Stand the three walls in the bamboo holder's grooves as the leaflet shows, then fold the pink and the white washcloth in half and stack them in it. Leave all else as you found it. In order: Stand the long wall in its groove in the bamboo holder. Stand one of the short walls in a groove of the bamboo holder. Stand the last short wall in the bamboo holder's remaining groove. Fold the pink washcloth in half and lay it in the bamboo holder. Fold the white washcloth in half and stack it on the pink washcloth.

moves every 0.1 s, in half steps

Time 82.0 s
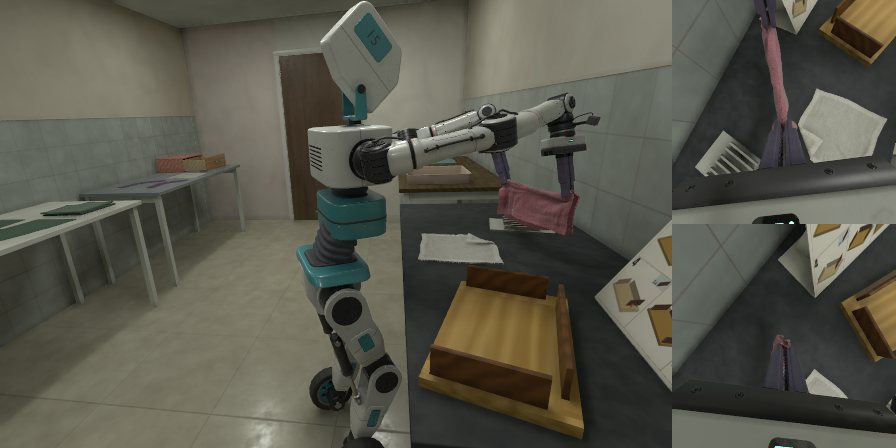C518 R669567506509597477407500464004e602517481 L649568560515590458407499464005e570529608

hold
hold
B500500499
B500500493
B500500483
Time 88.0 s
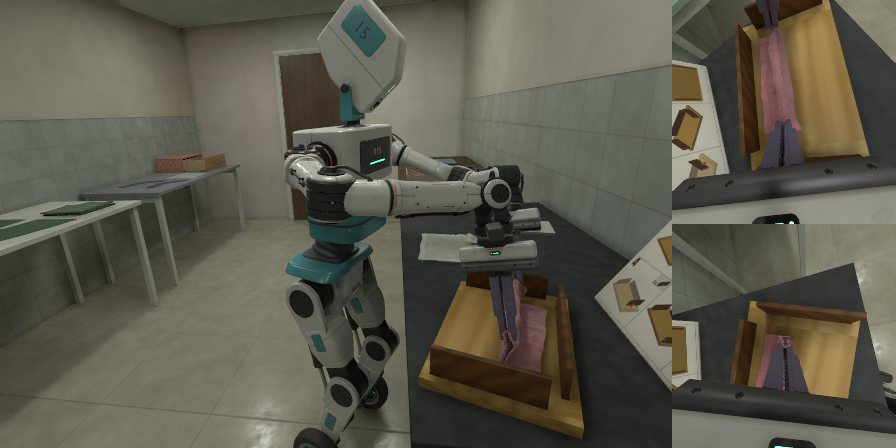C518 R574603390507594467415523547004e492535403 L602603441496588452415522548004e604560548

R457534522492502484500 L458534526490500485500
R455530523490500485500 L457532527490500485500
R457528522491500486500 L458530526492500484500
R461526521493500488500 L462528525494500485500
R466522519495500491500 L467522521497500491500
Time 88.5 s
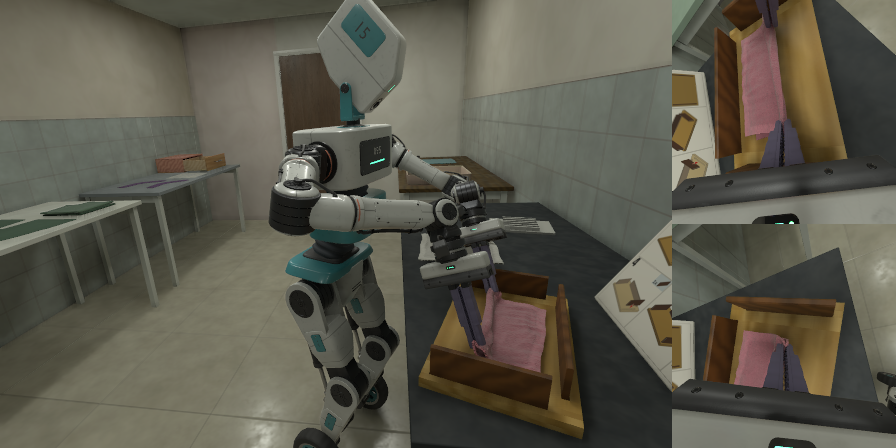C518 R562612397520589460419538545004e476538402 L591612447509583444419539545004e603570557

R473518514495500493500 L474516516498500494500
R482510509 L483512513
R489506504 L492508507
L495504504
hold
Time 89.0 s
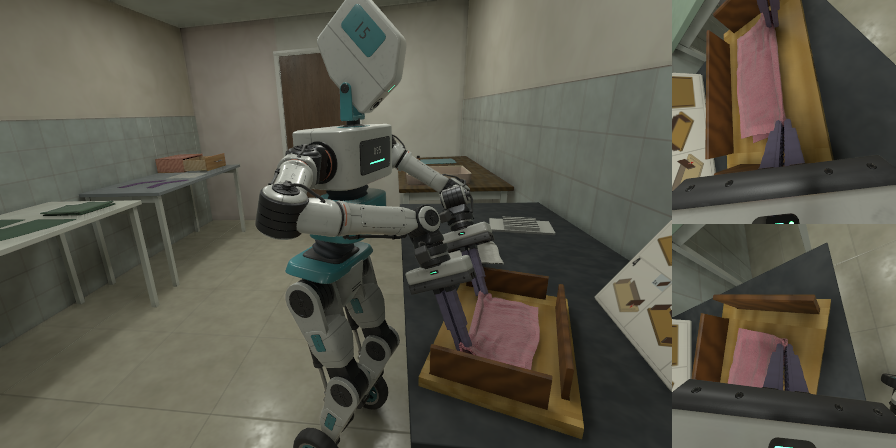C518 R557615400524588458421543544004e472540402 L586615450512581443421542544004e602572559

hold
R500500500
R500500500503502501521 L501504502500500500522
hold
R499500498500500500500
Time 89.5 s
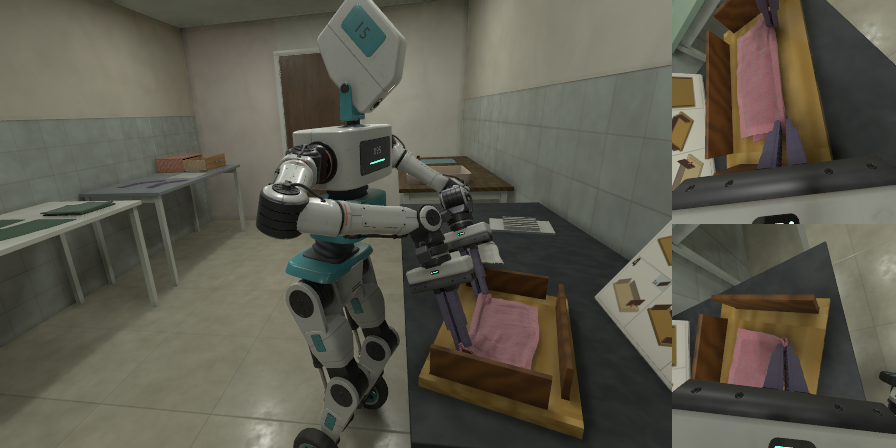C518 R557615400523588459421542545004e472539402 L586615450512581443421543544019e602572559

hold
hold
hold
hold
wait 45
R498494501500500500520 L498494501500500500520
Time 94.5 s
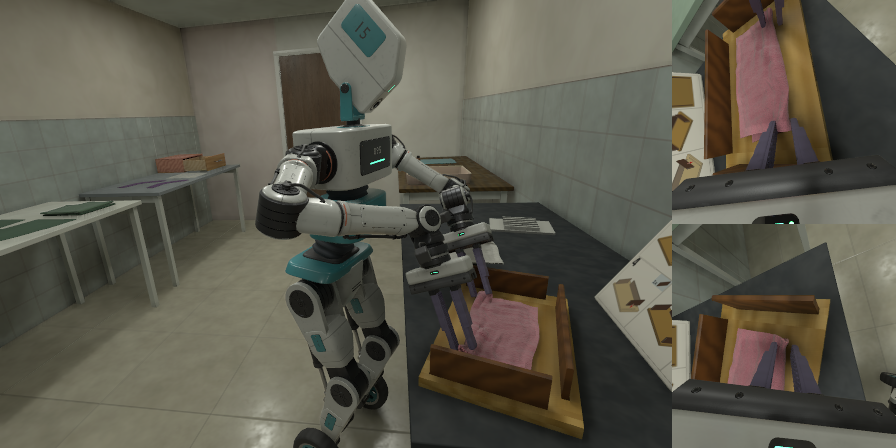C518 R557615400524588459421542545025e472539402 L586615450512581443421542544026e602572559

R497486503 L494486502
R493474505 L491474505
R489464506501500502500 L489464506501500502500
R489448506502500506500 L491448505504500505500
R494436507505500509500 L494436507507500508500
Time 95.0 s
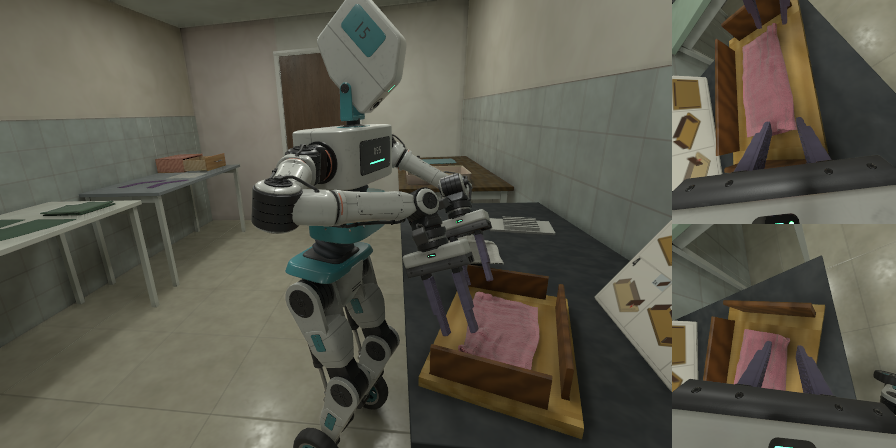C518 R555605401522589460420539545045e470537402 L583605452510583444420540545046e603569557

R502438516508498510500 L501436519510500509500
R511444530512498510500 L506444534512498508500
R519456546514498510500 L515456552515496507500
R526468559515496507500e544482499 L521470567518496504500
R530486574518494502500e545488500 L523486585520496501500
